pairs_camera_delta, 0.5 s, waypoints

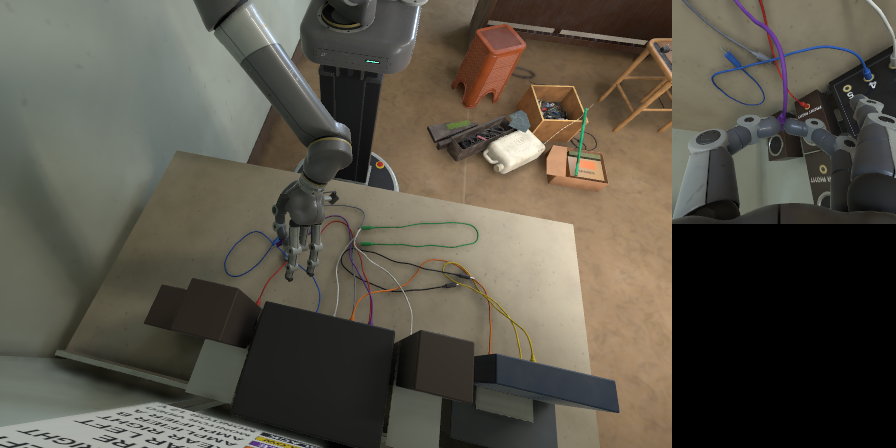R -130 45 775, -42 71 56, 51 70 -50, 4, tips 0 -17 158, 30 95 176, 0 10 161, -30 95 176. Base. Camera 863, 0 -43 -90

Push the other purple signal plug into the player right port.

position x=+135 y=+38 z=-18 rotation rx=-0.8 ry=-5.2 rz=-12.6 grip=-4 thumb thumb_x=+0 thumb_y=+8 thumb_z=-5 index index_x=+0 index_y=+0 index_z=+0 middle middle_x=+0 middle_y=-12 middle_z=-7 ring ring_x=+0 ring_y=-1 ring_z=+0 | base forward=+0 left=+0 turn_left=+0.0
